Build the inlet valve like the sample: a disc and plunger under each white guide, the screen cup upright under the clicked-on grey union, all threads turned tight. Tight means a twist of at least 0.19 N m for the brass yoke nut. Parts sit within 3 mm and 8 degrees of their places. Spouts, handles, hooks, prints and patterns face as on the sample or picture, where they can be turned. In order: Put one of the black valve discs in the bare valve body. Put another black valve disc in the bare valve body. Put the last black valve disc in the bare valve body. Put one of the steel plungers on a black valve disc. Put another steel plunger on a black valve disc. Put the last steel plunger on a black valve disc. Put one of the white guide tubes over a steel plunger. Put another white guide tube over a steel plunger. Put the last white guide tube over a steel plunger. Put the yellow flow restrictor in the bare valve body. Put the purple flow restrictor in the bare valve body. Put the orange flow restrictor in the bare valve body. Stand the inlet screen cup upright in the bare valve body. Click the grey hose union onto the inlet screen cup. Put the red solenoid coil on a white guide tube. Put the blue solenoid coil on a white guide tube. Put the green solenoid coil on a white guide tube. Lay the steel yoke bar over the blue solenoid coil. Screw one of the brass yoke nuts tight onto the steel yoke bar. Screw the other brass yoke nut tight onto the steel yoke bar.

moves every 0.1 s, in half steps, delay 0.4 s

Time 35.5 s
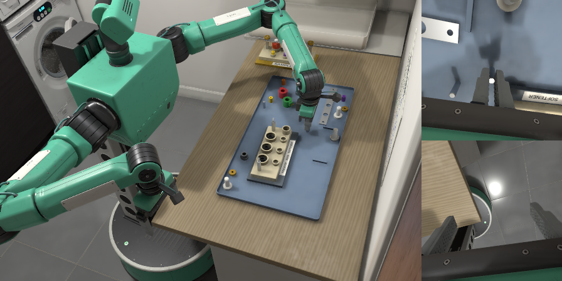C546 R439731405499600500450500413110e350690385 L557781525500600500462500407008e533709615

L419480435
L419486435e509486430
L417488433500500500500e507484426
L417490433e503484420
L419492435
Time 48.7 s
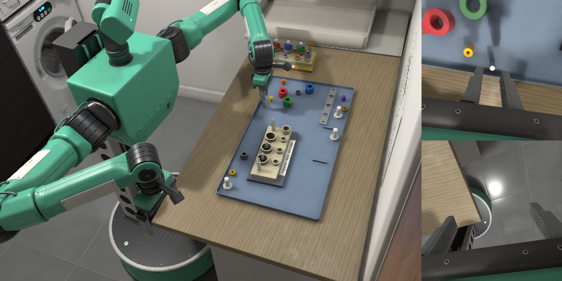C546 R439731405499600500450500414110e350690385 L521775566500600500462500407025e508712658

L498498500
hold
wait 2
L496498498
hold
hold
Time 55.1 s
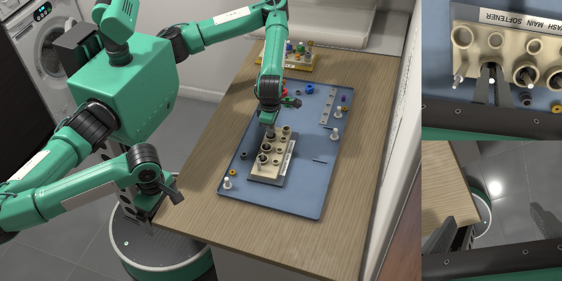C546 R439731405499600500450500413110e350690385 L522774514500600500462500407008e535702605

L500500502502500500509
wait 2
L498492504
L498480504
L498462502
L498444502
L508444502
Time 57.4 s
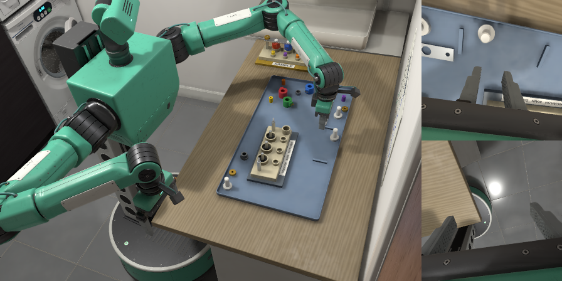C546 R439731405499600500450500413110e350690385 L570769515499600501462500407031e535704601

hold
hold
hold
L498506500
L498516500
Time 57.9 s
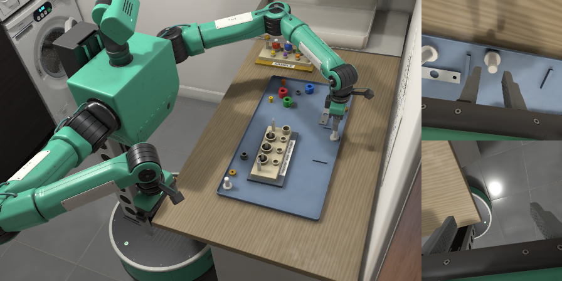C546 R439731405499600500450500413110e350690385 L580772515500600501462501407031e536707598

L498528500
L498534502
L500528502
L500520502
L498510502
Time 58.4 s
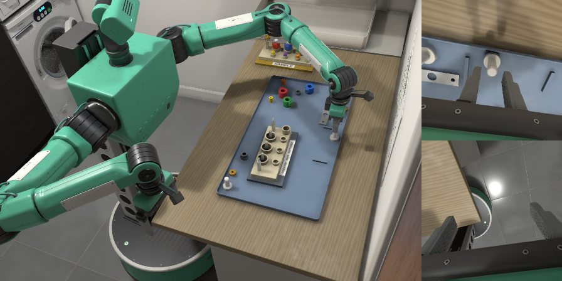C546 R439731405499600500450500413110e350690385 L580775515500600501462501407031e536708597

L498504502
hold
L500500502500500500469
hold
L498498502
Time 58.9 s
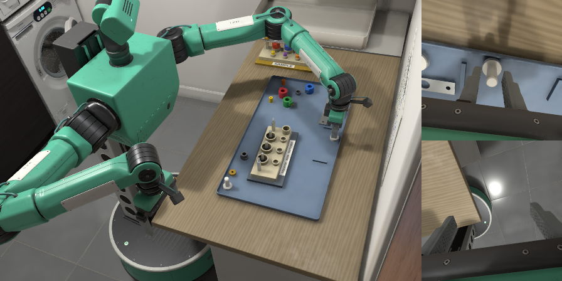C546 R439731405499600500450500413110e350690385 L580781515500600501462501407031e537711597

hold
hold
hold
L488494498e500490494
L474490492e500490496
L452480481e500490496
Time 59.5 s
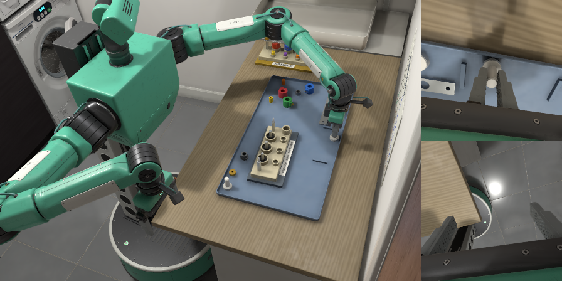C546 R439731405499600500450500413110e350690385 L580782515500600501462501407015e537711597

L432474475e500488496
L418468469e498480496
L410464467
L406464465
L408464465
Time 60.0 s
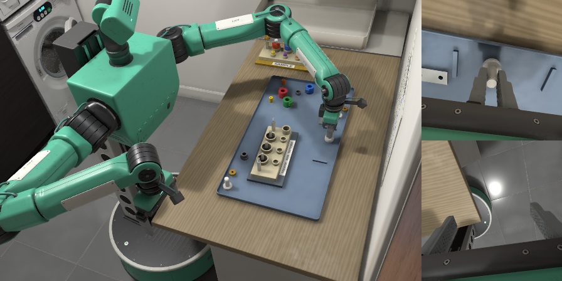C546 R439731405499600500450500413110e350690385 L573779512500600501462501407015e537709597

L406466465
L406464465
L408464465
L408464465e497472458
L408464465
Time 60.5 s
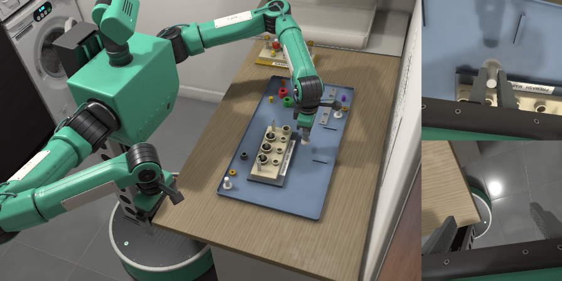C546 R439731405499600500450500413110e350690385 L549770503501600501462501407015e536703595

L410468467
L420478471
L436488477
L458498485
L476508494
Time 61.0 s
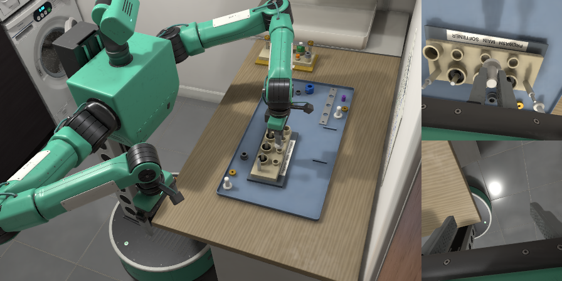C546 R439731405499600500450500413110e350690385 L525761492500600500462501407015e535696586

L490510500
L496506502
L498502502
hold
hold
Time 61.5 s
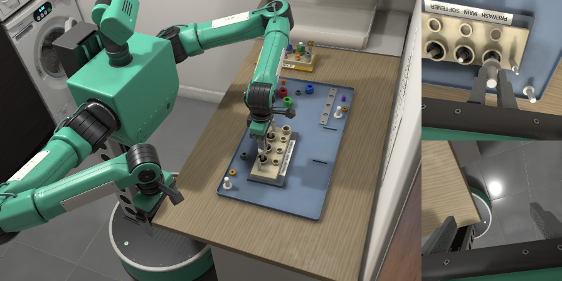C546 R439731405499600500450500413110e350690385 L512760488500600500462500407015e535694578

hold
L500504502
L500512502
L500518502
L500522502
L500528504
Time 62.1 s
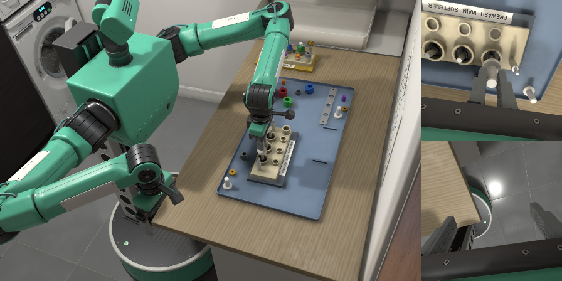C546 R439731405499600500450500413110e350690385 L512761487500600500462500407015e535695578

L498534504e502512496
L498530504
L498520502
L500512502
L500508502
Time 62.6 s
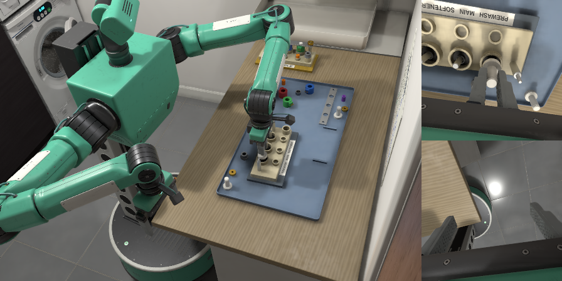C546 R439731405499600500450500413110e350690385 L512767487500600500462500407015e535698577

hold
hold
hold
L500498504500500498510
L500498504500500498508
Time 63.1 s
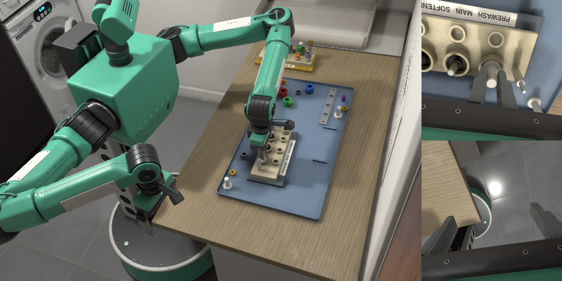C546 R439731405499600500450500413110e350690385 L512772487500600500462500407015e535700576

hold
L498500502
L498492502
L500480502
L500460502
L498442502
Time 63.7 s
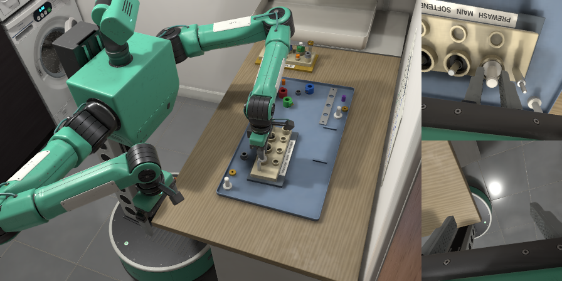C546 R439731405499600500450500413110e350690385 L512772487501600500462501407023e535700576

L488444496
L470464488
L448490473500500500508
L428510459e489498434
L415524451e485502420
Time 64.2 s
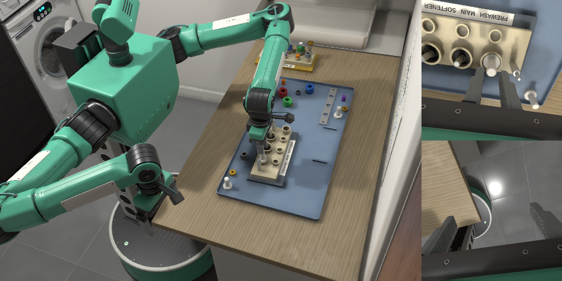C546 R439731405499600500450500413110e350690385 L512763487501600500462501407023e535696577

L411528449e481508414
L417530453500500502500e479514418
L430532461
L448530473
L470526486
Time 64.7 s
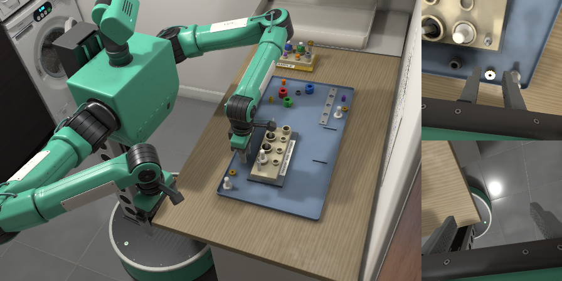C546 R439731405499600500450500414110e350690385 L495764477501600501462501407031e532694564

L486518494
L494510500
L498504502
hold
hold
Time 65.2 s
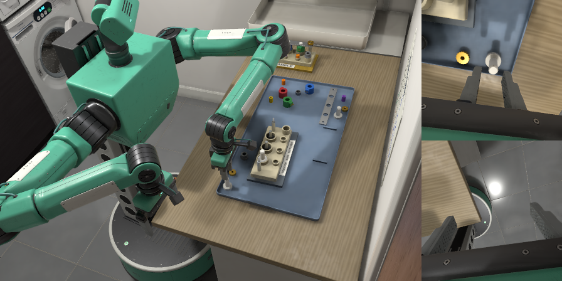C546 R439731405499600500450500413110e350690385 L481772469500600501462501407031e527697547

hold
L498506502
L498516502
L498526502
L498532502
L498528502
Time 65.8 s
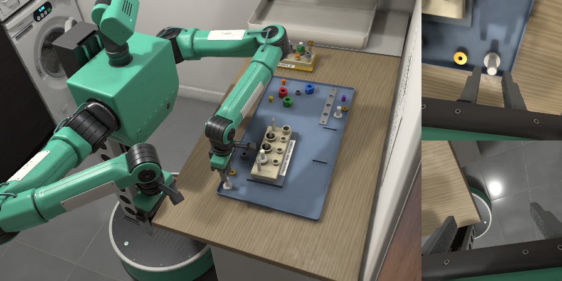C546 R439731405499600500450500413110e350690385 L480773468500600501462501407031e527698547

L500520504
L500510504
L500504502
hold
hold
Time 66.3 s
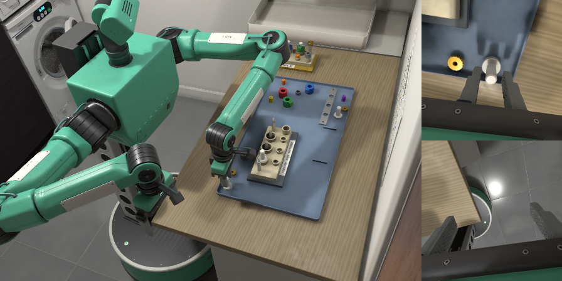C546 R439731405499600500450500413110e350690385 L480780468500600501462501407031e527702545

L498498504500500500469
hold
L500498502
hold
hold
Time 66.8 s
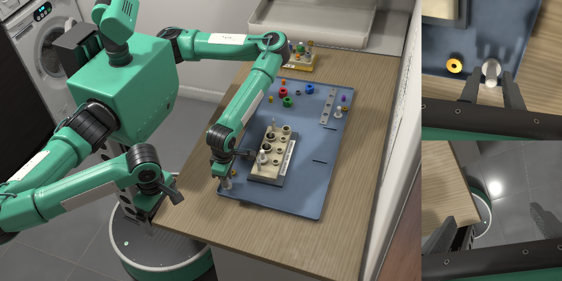C546 R439731405499600500450500413110e350690385 L480781468500600501462501407029e528703545

hold
L500484504
L502466506
L512440514
L524424526e508456538
L543420543
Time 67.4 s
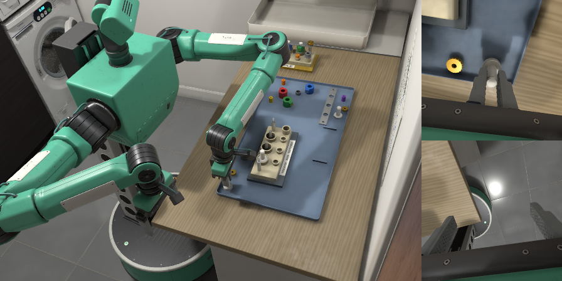C546 R439731405499600500450500413110e350690385 L480781468500600501462501407015e528703545

L561428559
L573444567
L579460573500500500500
L583472575e515494600
L581480575e509496594
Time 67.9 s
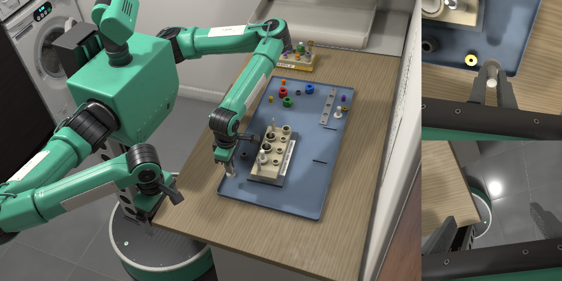C546 R439731405499600500450500413110e350690385 L485766473500600501462501407015e529694554

L575492569
L565506561
L542518541
L520524520
L506518506
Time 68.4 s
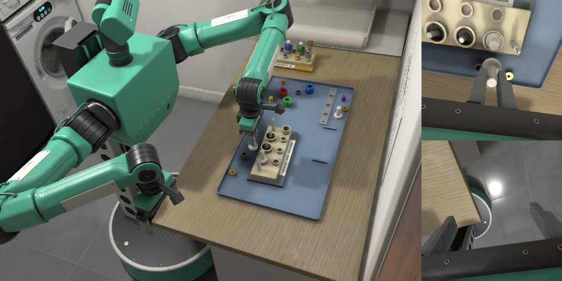C546 R439731405499600500450500413110e350690385 L507756492500600500462500407015e534691581

L502510502
hold
hold
hold
L498504504498500500500
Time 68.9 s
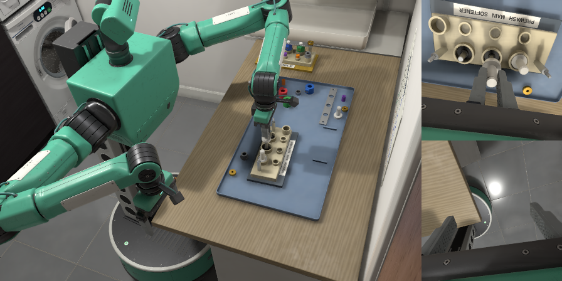C546 R439731405499600500450500414110e350690385 L517760501500600501462501407015e535695592

L498512504
L498520504498500500500
L498522502
L498528502
L500532502
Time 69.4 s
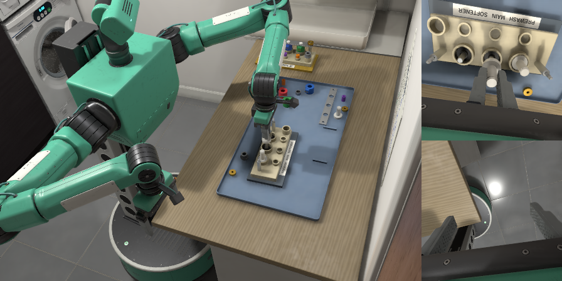C546 R439731405499600500450500413110e350690385 L517761501500600500462500407015e535696592

L500530502
L500520502
L498512502e500502494
L498508502
hold
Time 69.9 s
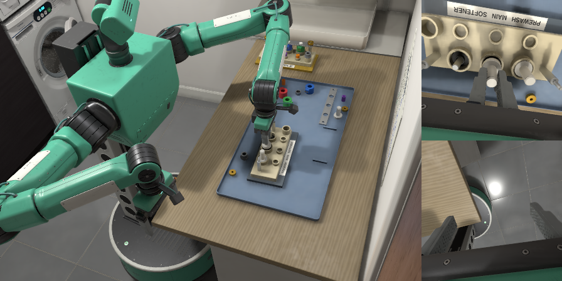C546 R439731405499600500450500413110e350690385 L517769501500600500462500407015e536700592

hold
hold
L500500502500500500510
L500498502500500500508
hold
